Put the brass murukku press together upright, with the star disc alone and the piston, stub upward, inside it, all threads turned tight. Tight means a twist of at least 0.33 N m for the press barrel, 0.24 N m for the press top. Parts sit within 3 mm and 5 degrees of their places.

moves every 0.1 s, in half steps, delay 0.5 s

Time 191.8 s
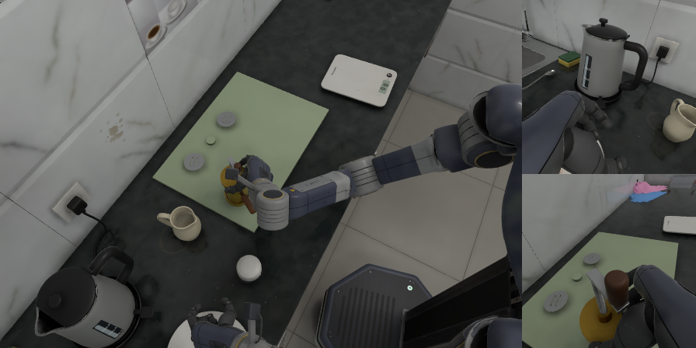C561 R476714368439575527541500591045t514505624i514585625m506545563r490543556l478542551e555711364 L467708286485571569598500521026t515481624i515425625m506456574r490460566l478461560e555723231

hold
hold
hold
R502498502
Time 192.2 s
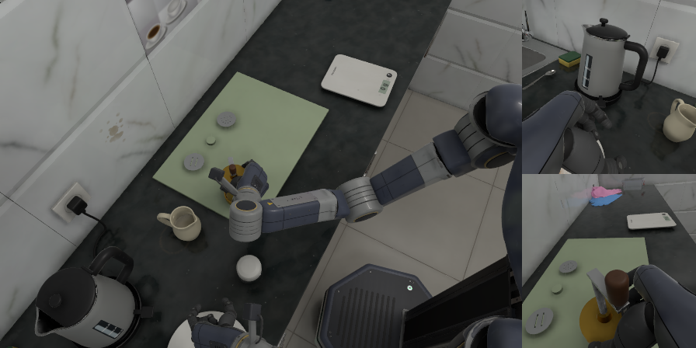C561 R476714367451575544567500574045t514505624i514585625m506545563r490543556l478542551e551706344 L467708285485571569598500521026t515481624i515425625m506456574r490460566l478461560e555723231

hold
hold
hold
hold
hold
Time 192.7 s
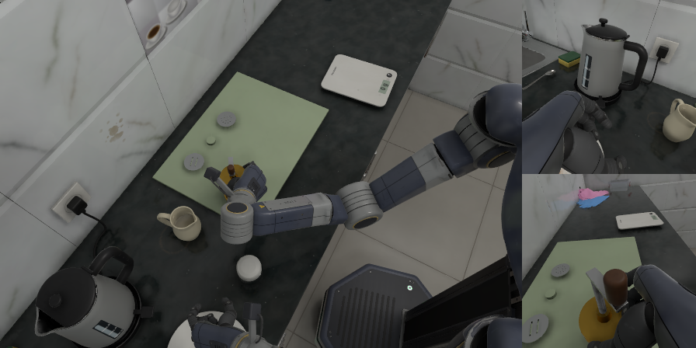C561 R476714367454575547571500570045t515505624i515585625m506545563r490543556l478542551e550703341 L467708286485571569598500521026t515481624i515425625m506456574r490460566l478461560e555723231

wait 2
R502500502t502528498i503475497 L508498519
R502502502500498500500t501509500i501491500 L513496540
R503502503500486500500t500499500i500501500e516516496 L522494569
R503502505500468500500t499498500i499502500 L528494596
R504502509500446500500t499497500i500502500e559562517 L531496608500498500500
R505500513500426502500t500496500i500503500 L533498609
R507500513500412502500t500496500i501507500m500499505r500498503l500499501 L534500613e460490534
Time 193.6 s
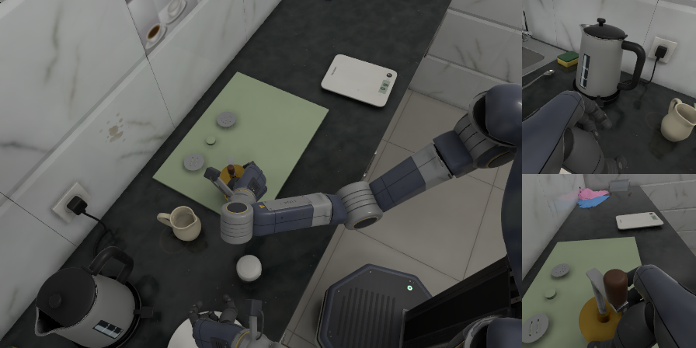C561 R476714367454575547571500570046t516505625i515585625m506545563r490543556l478542551e550703341 L468708288485571569598500521026t515481624i515425625m506456574r490460566l478461560e555723231

R507500511500404502500t500498500i500506500m500498507r500497504l501498505 L534504615500498502500e455486539
R503498512500402502500i500503500m500499507r500498506l500499504 L534514613e459486546
R501498512498404502500m500500506l500499502 L533524609e466488551
R498496511498408502500r500499503l500500502 L527530590
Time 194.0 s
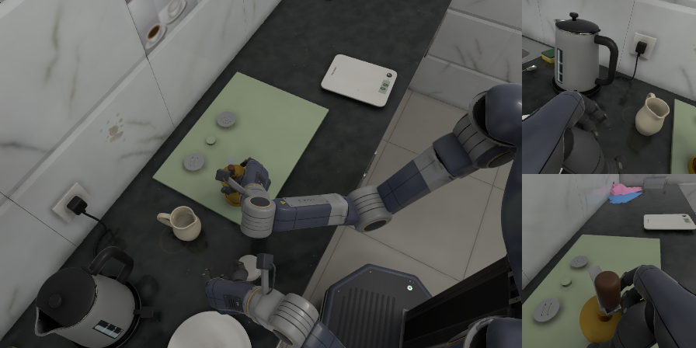C561 R475715368441575530545500589050t515502624i514588625m506545563r490543556l478542551e558712343 L473707309485571569598499522026t515481624i515425625m506456574r490460566l478461560e550723237

R496496509499410504500m500501503r500500502 L519534567
R494498508498410502500r500500502 L514536544500498500500
R491498506498408502500m500500501r500500502l501500502 L510536526
R491496504497406503500r500500502e436458570 L507532513
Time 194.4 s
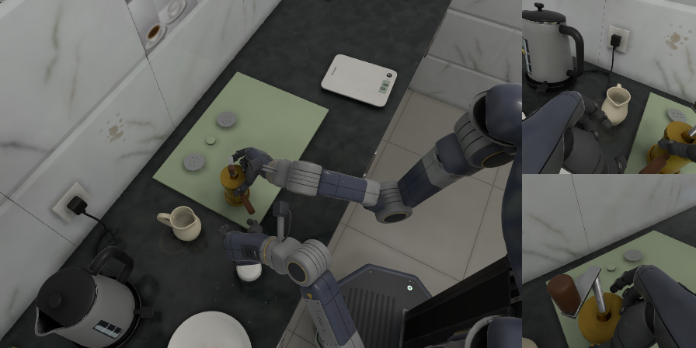C561 R475715368436575483475500597055t515499624i515595625m506543570r490540562l478540555e576725353 L480709334484571569597500523026t515481624i515425625m506456574r490460566l478461560e541721245

R490496502496406501500 L503526505
R490496502498410500500l500499501 L502520502
R492496500498420500500 L502510498
R493496497498430500500
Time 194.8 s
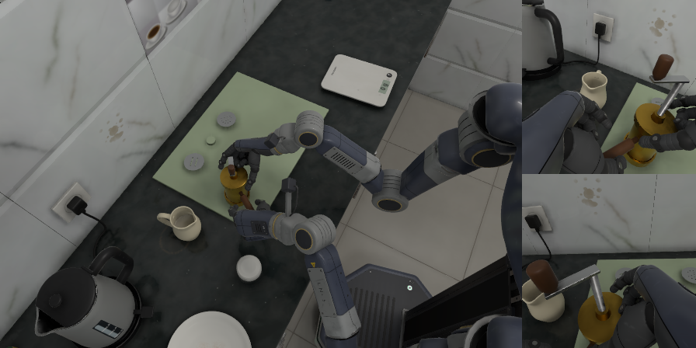C561 R475715369461574445419500558056t515499624i515595625m506544574r490540564l478540557e578726361 L484717348483571569597500524026t515481624i515425625m506456574r490460566l478461560e539720253

R495496495500440500500 L503498497
R497496497500452500500
R501496496500466500500
R503498497500484500500
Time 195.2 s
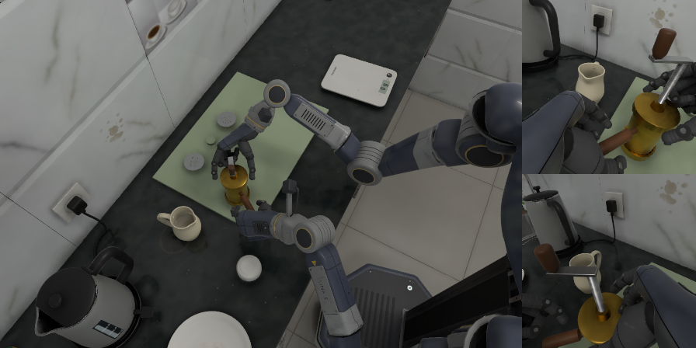C561 R474715369504573431400500493056t515499624i515595625m506543574r490540566l478539559e563714376 L484723350483571569597500524026t515481624i515425625m506456574r490460566l478461560e542722254

hold
hold
hold
R502498498
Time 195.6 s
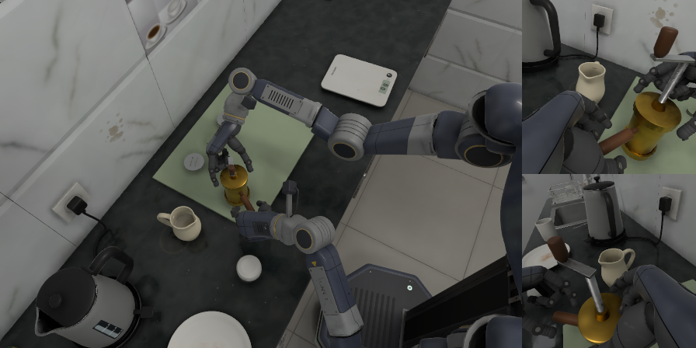C561 R474715369533572438412500453056t515499624i515595625m506543574r490540566l478539559e549696384 L484723349483571569597500524026t515481624i515425625m506456574r490460566l478461560e542722254

hold
L499498496
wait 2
Rt500501500i500498500 L504498499t500497500i500501500
R504500499502502500500t500510500i500489500 L506498501t500494500i500509500
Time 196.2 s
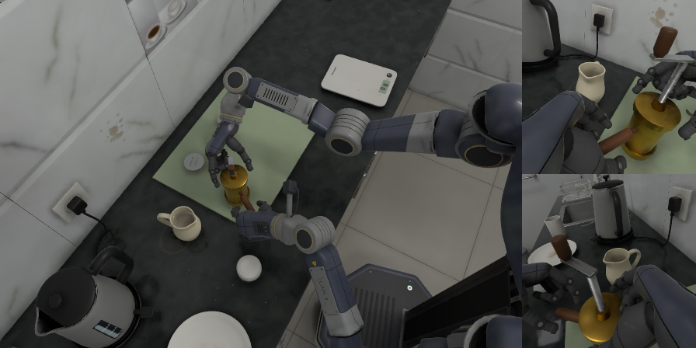C561 R474715369535572440414500449056t515499624i515595625m506543574r490540566l478539559e547692385 L484723349483571569597500524026t515481624i515425625m506456574r490460566l478461560e542722254

R504500499502512500500t500512500i500487500 L506500501i500510500
R506498499500526500500t500511500i500495500 Lt500495500i500505500
R508498500500542500500t500502500i500497500 Lt500496500i500503500
R508498500500556500500t501507500i501491500m500500497r500501498l501501498 Lt500497499i500504499m500500499
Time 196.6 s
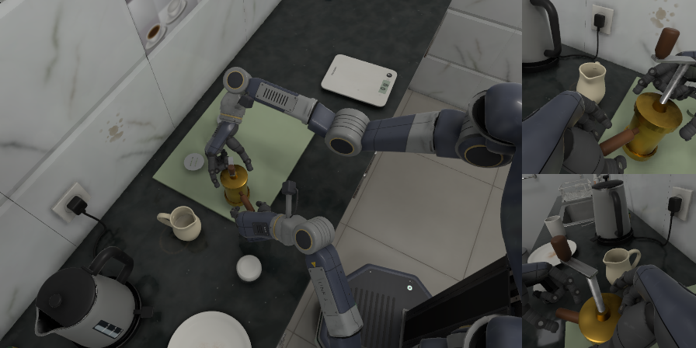C561 R474715369535572440414500449055t515499624i515595625m506543574r490540566l478539559e547692385 L484723349483571569597500524026t515481624i515425625m506456574r490460566l478461560e542722253

R510500500500566502500t501513500i501485500r500500497 Lt500499500i500501500m500500499
R512500499500574502500t501514500i501485500m500500497r500500497l501501497 Lt500495499i500505499r500500499l501500499
R514500497498580500500t501517499i501484499m500500497r500500497 Lt500501500i500499500m500500501r500500499l501500500
R513500493498586500500m500500497r500500497l500500498 Lt499500500r501500500
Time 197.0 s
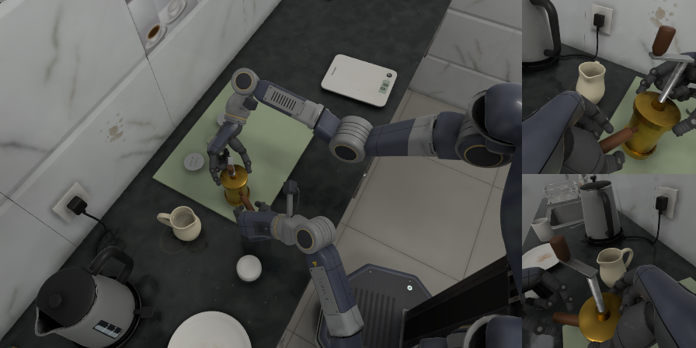C561 R474715369526572436407500462046t515505624i515588625m506543574r490540566l478539559e550698383 L485723349483571569597500524015t515475624i515433625m506456574r490460566l478461560e543722254

R513500493500590500500t501516500m500500497r500500497l500500498 Lr500500501
R512500491500586500500m500500497r500500497l500500498
R510498490500576500500
R506498490500554500500m500500497r500501497l500501498
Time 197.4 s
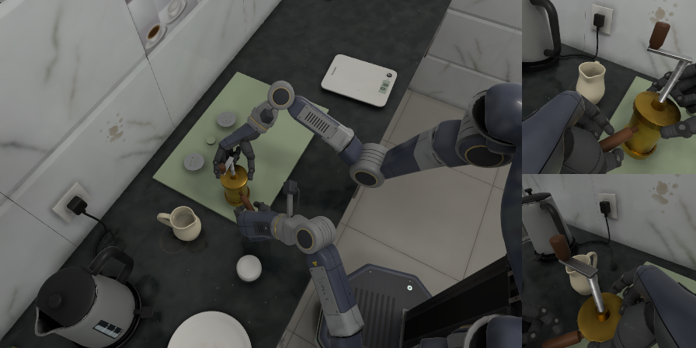C561 R475715369490572432401500514045t515505624i515586625m506544571r490540563l479540557e565716375 L485723349483571569597500524009t516471624i515436625m506457574r490460566l479461559e543722254

R503498495502532502500
R501498496502514500500
R502498498500504500500m500501498r500501499l500501498
R500498498
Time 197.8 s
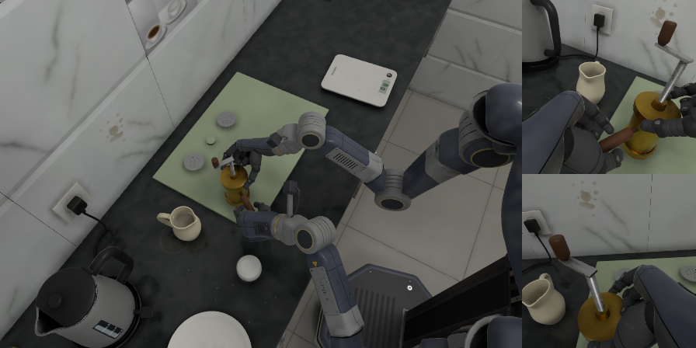C561 R476715369450572452431500572045t516506625i515587625m506544567r490540560l479540554e580726362 L485723349483571569597500524012t515472624i516434625m506457575r490460566l479461560e542722254

hold
Rr500501499
Rt501514500i501486500
Rt501506500i501494500
